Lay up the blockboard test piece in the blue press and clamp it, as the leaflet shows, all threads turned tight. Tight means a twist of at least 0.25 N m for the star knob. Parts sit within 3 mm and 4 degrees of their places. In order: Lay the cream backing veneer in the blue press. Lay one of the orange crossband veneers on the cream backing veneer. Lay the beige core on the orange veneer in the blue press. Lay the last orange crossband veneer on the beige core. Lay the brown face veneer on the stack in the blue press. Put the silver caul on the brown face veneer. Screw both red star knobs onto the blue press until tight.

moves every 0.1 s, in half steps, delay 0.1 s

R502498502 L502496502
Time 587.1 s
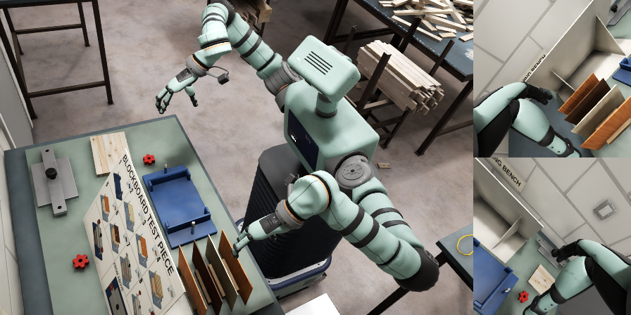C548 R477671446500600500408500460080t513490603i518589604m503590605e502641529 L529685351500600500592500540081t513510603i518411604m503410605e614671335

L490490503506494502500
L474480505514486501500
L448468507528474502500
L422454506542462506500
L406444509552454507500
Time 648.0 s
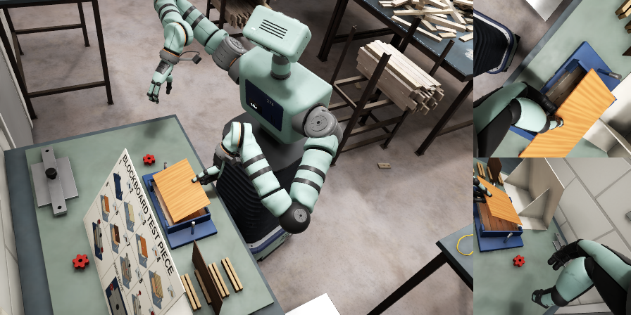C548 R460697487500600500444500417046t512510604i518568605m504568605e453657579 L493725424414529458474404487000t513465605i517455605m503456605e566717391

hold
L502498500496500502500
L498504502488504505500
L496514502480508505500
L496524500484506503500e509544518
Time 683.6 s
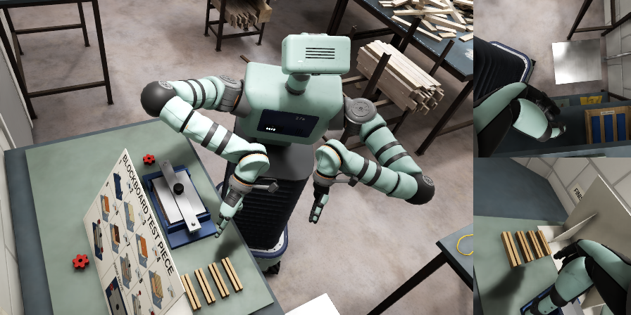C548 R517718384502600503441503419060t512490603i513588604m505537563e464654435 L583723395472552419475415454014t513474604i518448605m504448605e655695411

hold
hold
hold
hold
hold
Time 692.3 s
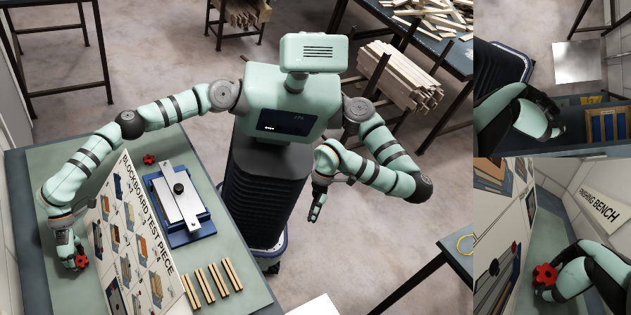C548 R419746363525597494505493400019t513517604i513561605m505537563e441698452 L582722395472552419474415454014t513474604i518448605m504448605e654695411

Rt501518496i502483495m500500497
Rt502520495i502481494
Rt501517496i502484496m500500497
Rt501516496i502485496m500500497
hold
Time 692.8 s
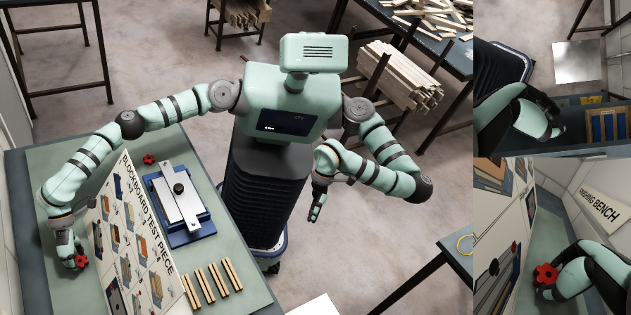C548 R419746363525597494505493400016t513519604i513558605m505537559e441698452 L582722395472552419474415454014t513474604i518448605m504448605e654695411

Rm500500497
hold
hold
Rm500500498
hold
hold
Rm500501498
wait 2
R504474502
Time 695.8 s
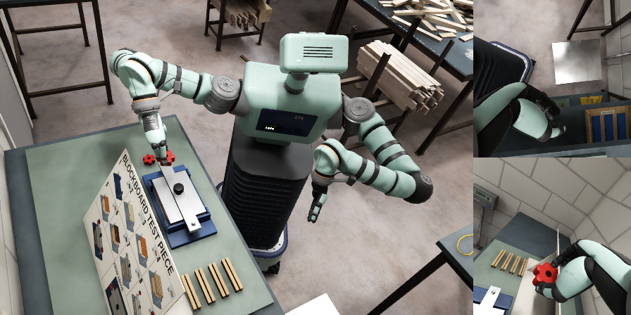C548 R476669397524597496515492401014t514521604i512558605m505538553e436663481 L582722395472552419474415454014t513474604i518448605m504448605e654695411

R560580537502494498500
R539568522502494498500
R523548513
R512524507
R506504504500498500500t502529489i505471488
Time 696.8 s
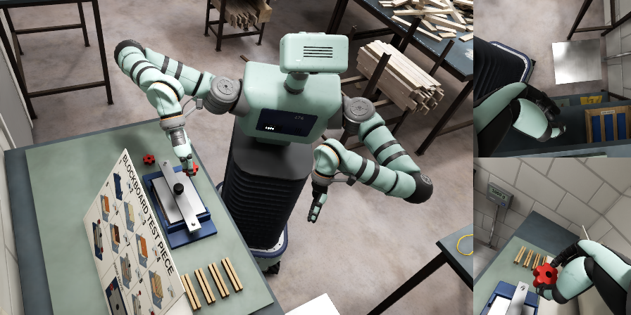C548 R488687405525597498519493402016t512520604i513558605m505538552e436663490 L582722395472552419474415454014t513474604i518448605m504448605e654695411

B498501473
B497501462
B495501452
B494501444
B494501437
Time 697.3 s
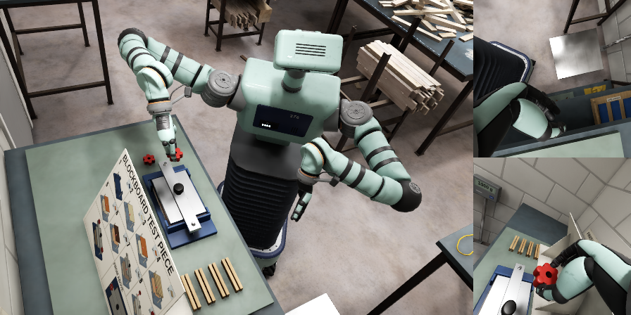C548 R475687418524597495505493400016t512519604i513558605m505538552e435663508 L566723396461552424468415458014t513474604i518448605m504448605e643695403

B493501431
R502496502 B493502426
B493502424
B493502424
B492502425
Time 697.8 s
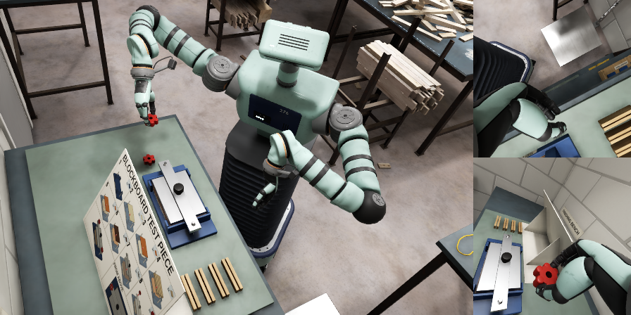C548 R455686451522597488478493403016t512519604i513558605m505538552e441663547 L536722404441552438458415469014t513474604i518448605m504448605e613695390

B493502427
B493501432
B494501438
B495501446
B496501455
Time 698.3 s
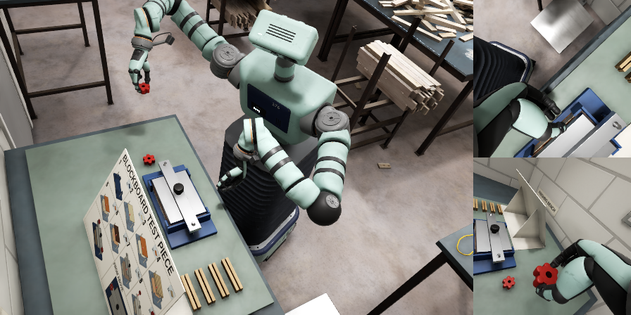C548 R445686486518597483453493412016t512519604i513558605m505538552e457663583 L511722420427552455451415481014t513474604i518448605m504448605e580695386

B496501464
B497501475
B499500487
hold
hold
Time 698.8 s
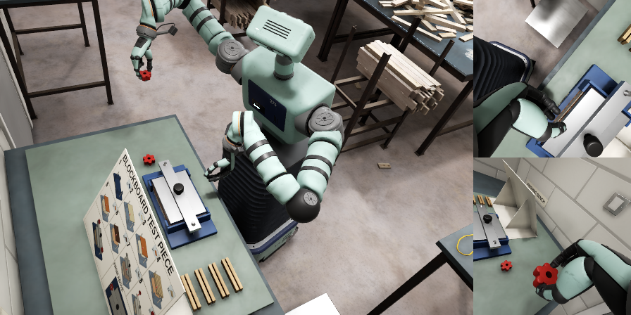C548 R444686500516597481444493417016t512519604i513558605m505538552e467663597 L503722427423552463450415486014t513474604i518448605m504448605e566695387

hold
hold
hold
Li500498501
Lt500507502i500490503m500504497
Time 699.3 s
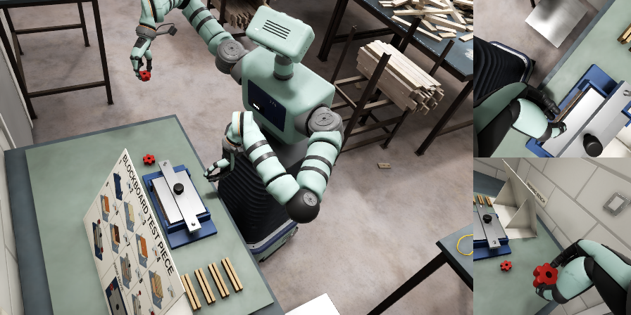C548 R444686500516597481445493417016t512519604i513558605m505538552e467663597 L503722427423552463450415486014t513474604i518448605m504448605e566695387

Lt500520502i498477502m501515481
Lt500530500i496469499m501514468
Lt500530497i496473496m502509465
Lm501503478
hold
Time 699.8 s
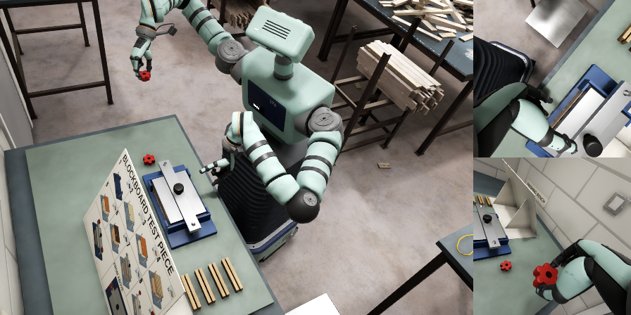C548 R444686499516597481445493417016t512519604i513558605m505538552e467663597 L503722427423552463450415486047t513500606i515417606m505463575e566695387

Li499496499m500501495
Rt500515496m500500501 Lt500502500m500500496
Lm500499497
hold
hold
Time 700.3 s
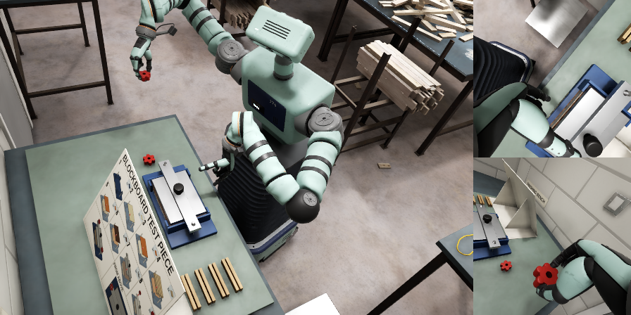C548 R444686499516597481445493417016t511519604i513558605m505538553e467663597 L503722427423552463450415486061t513511603i513411604m505464563e566695387

hold
L498486504508488500500t500496501i500508501
L490474509518472499500t500491501i500514501
L477460515528456498500t500488501i500515501
L461450526538440498500t500486500i500506500
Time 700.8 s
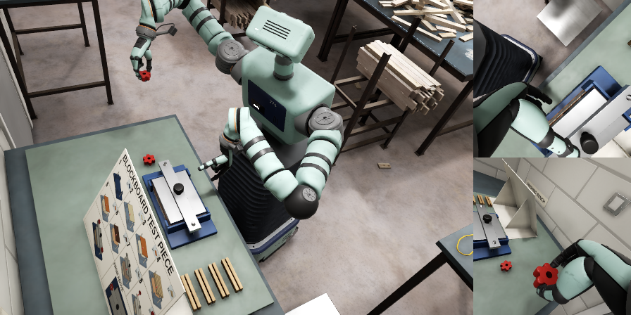C548 R444686499516597481445493417016t511519604i513558605m505538553e467663597 L501719428429556457452417471050t513505604i513422605m505463563e564691388

L440452541546430497500t500491500i500502500
L419458553550426499500t500492501i500511500m500500499e428476544
L405472559550424499500t500497500i500503500m500501500e423494552
L397486564550424499500t500491500i500508500m500500499e423506558
L395504564548426499500t501480497i501516498m500500497
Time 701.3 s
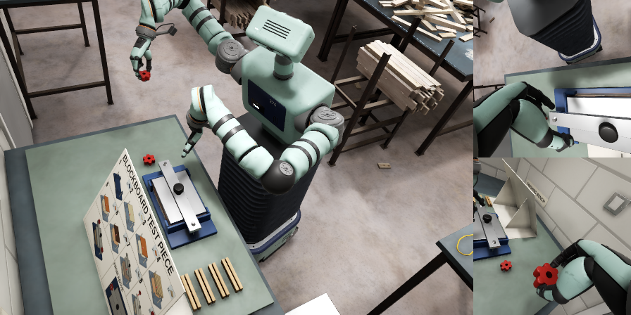C548 R444687500516597481445493417016t511519604i513558605m505538553e467663597 L481710441466580450491445417032t513492605i513431605m505464562e547680398

L399522560548426499500t500501500i500498500m500499500
L407542555548426501500m500500501
L418562547548426501500
L438578533546428501500
L459586522542434502500
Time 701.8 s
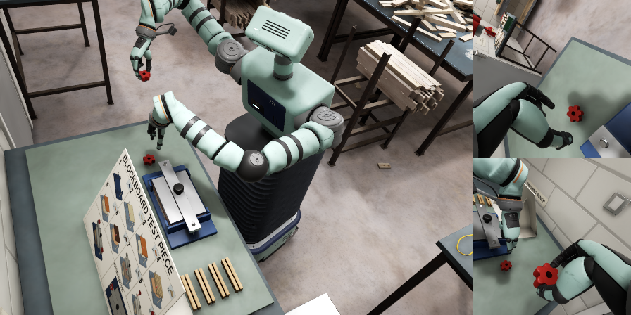C548 R444686500516597481445493417016t511519604i513558605m505538553e467663597 L456722457497598479554484417032t513491605i513430605m505463562e531689413

L479572511532452502500
L492548504520470503500
L498524502510484501500
L502506500
L504500500500500502500
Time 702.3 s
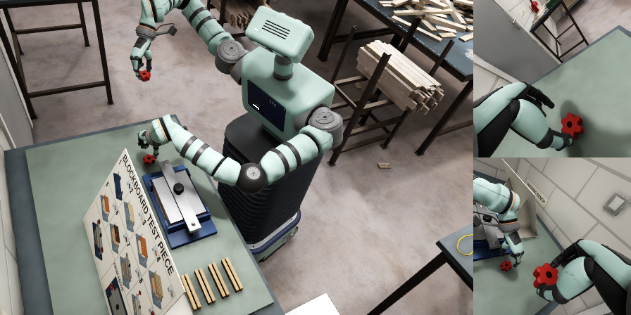C548 R444686499516597481445493417016t511519604i513558605m505538553e467663597 L451736461501600500578499438033t513492605i513430605m505463562e533702413

hold
hold
L502508500
L502522500
L504528500
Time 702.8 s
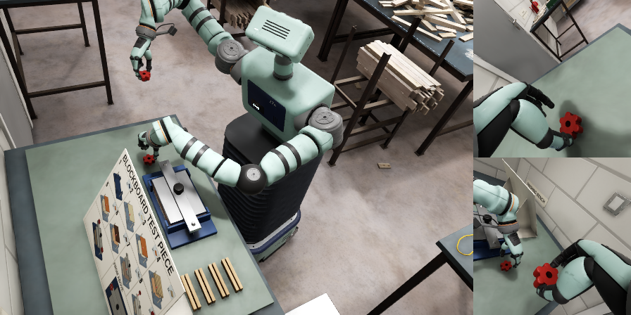C548 R444686500516597481445493417016t511519604i513558605m505538553e467663597 L451738460500600500578500438033t513492605i513430605m505463562e533703413

L504530498
L504528500
Rt502515497 L504524500
L504512500
hold
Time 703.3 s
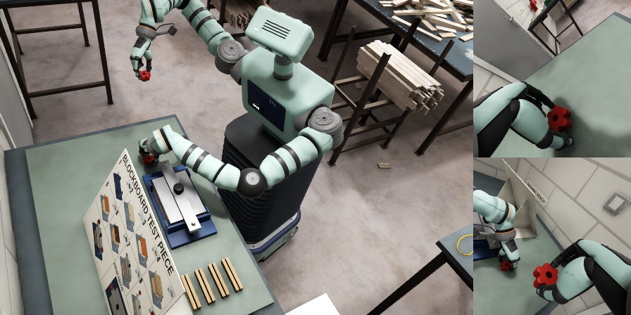C548 R444686499516597481445493417016t511519604i513558605m505538553e467663597 L451746460500600500578500438033t513492605i513430605m505463562e534709413

hold
L502496500t500497500i500503500
Lt500495500i500505500
Lt500494500i500505500
Li500505500
Lt500496500i500505500
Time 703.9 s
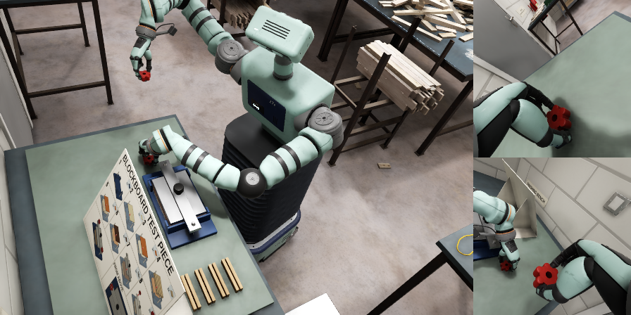C548 R444686500516597481445493417016t511519604i513558605m505538553e467663597 L451746460500600500578500438026t513487605i513434605m505463562e534709414

Lt500496500i500505500
Lt500496500i500505500
Lt500496500i500505500
Lt500495500i499500500
Lt500490498i501509498m500500499
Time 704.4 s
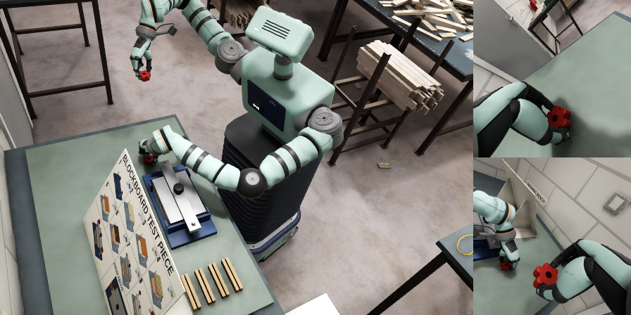C548 R444686500516597481445493417016t511519604i513558605m505538553e467663597 L451746460500600500578500438020t513483605i513440606m505463562e534709414

Lt501483496i502516496m500500497
Lt501482495i503520494
Lt501485496i502518495m500500497
Lt501485496m500500497
hold
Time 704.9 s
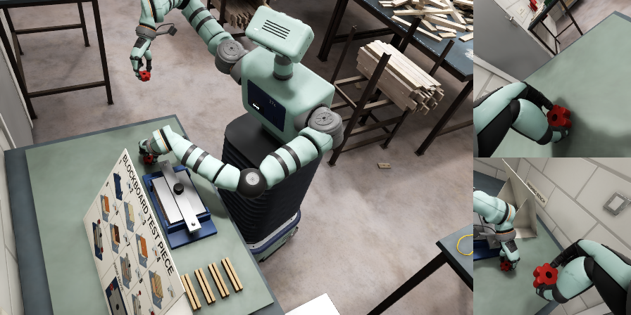C548 R444686500516597481445493417016t511519604i513558605m505538553e467663597 L451746460500600500578500438016t513481604i513441605m505463559e534709414

Lt501484496i502516496m500500497
hold
R504496496 L504492500
R513496481500494500500 L504474500m500500498
R524496459500488500500 L504450500
R536498428500484500500 L506426496500496500500
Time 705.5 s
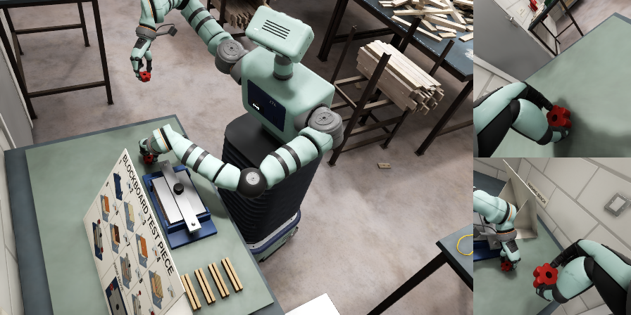C548 R444686498517597482446493416016t511519604i513558605m505538553e465663596 L451744460500600500578500438016t513481605i512441605m505463555e534708413

R547498403500480500500 L511410485500490500500m500499498
R554500391500480500500t502517495i503484495 L528408456500474500500
R558502385498482500500t502521494i503481494e439514377 L548414429500460500500
R560502383498484500500t503524492i503477492 L561430409500458500500t501480494i503520494
R560508385498482500500t503527491i503474490 L568448396502462500500t501477493i504523492
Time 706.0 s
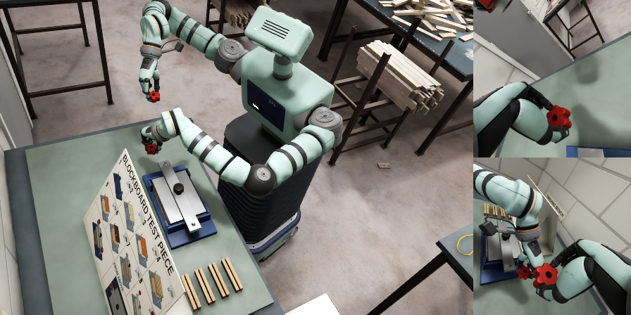C548 R454687475520597485460494409016t511519604i513558605m505538553e447668570 L455724454500600500586500450017t513481605i512441605m505462553e539694404

R554524387498478500500t504530489i505472488 L572462390502466500500t502474491i505526490
R546542397498474500500t505532487i504469486 L572472388500470500500t502471489i505529488
R525578437498468500500 L572478388500470498500t503468487i506531486
R505608480498464500500t509532486i503468484 L572486388500468498500t503467486i506532485
R494616504498470500500t508530488i504470486 L572494390500466500500
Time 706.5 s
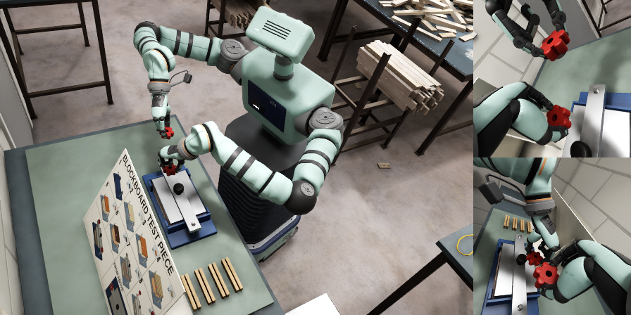C548 R468695445523597490481494402012t509522604i514557605m505538553e441677541 L473713424499600501598502481015t512480604i513442605m505462553e564687388

R495606510498478498500t507525491i504474490 L570504392500464498500
R498580508498488500500t506529489i504471488 L565528400500458498500
R498552504500496500500t506532486i505468485 L554550417500454500500
R500526502t505531487i505469486 L533554450500468500500
Rt504524492i503476491m500500499 L513546481500486498500t504471489i505530487
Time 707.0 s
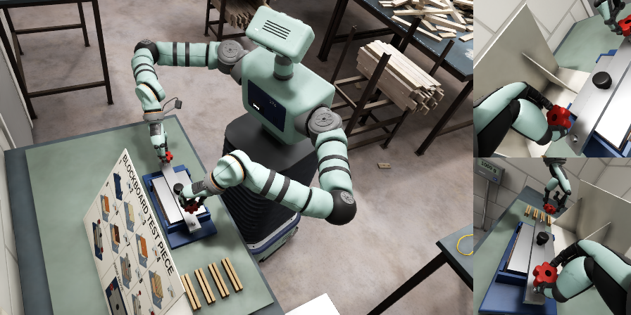C548 R467724445525597494502493400013t512522604i514557605m505538553e440694542 L493718393498600501598502521014t512479604i513442605m505462553e588686382

Rt503516496i502484495 L504526498t503474490i504527489
Lt502482495i503520494m500500499
L502498502498500500500t502486496i502516495
L502496502
hold
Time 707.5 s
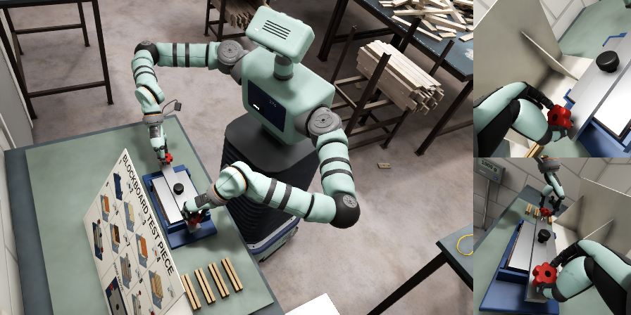C548 R467725445525597494502493400015t513520605i513557605m505538552e440694542 L494725390499600500596501528016t512480604i514442605m505462552e590689382

hold
hold
R500498504 L500496502
R498498504 L498496504
hold
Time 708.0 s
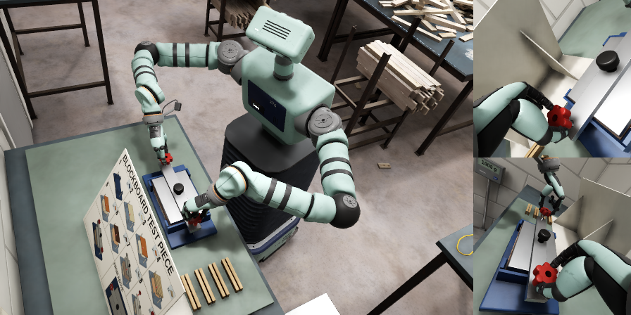C548 R467725445525597494502494400014t514520605i513557605m505538552e440694543 L494725390499600500596501528016t513481604i514442605m505462552e590689382

Rt501518495m500500501
hold
hold
R502500504500500502500 L502502502498500500500
R502504506500500504500 L502508502496500502500
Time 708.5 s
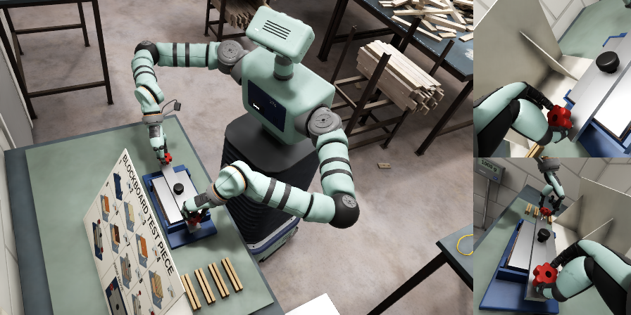C548 R467725445525597494502494400015t513520605i513557605m505538553e440694543 L494725391499600500596501528016t513481604i514442605m505462552e589689382

R502506504 L502508502
R502506502t500518495 L502506502
R500504502 L502504502
R500502502 L502504502
R502500502
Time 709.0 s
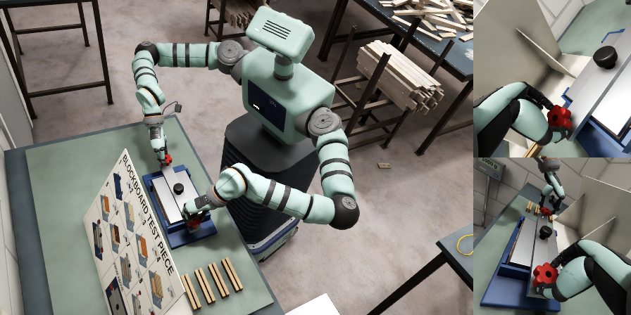C548 R467727446524597494502494400014t513520605i513557605m505538553e440695543 L494727391498600499596502528016t513481604i514442605m505462552e590691382

Lt502483496i501517495m500500501
Lt502479494i502521493
Lt502483496i502518495
R502498504500500502500t500513497i502486497 L502498502t502486497i502515496
R504496506503500514500t500504499i501495499 L506496502t501495499i501505499
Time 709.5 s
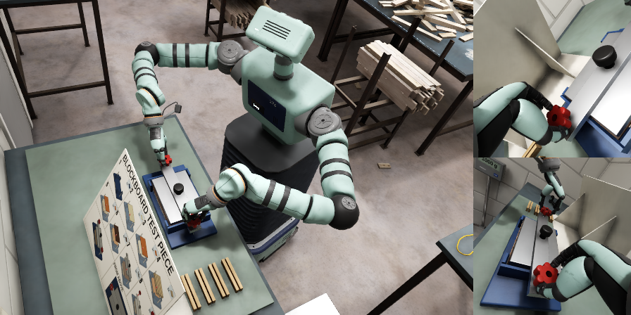C548 R467728446524597494502494400014t512521604i512558605m505538553e440696543 L494728391498600499596502527016t513480604i512442605m505462552e590691382

R507492510506500528500t500499500i500500499 L510494503502500498500t500501500i500499500
R507492512508500532500t500498500i500501500 L512490505t500502500
R505490512508500530500t500496500 L512490505502500498500t499503500i500501500
R491492513503500518500t500496500i500498500 Lt499504500i500502499
R477494517500498506500t500493500i500500499m500500501 L504492504t500506500i500500499m500500501
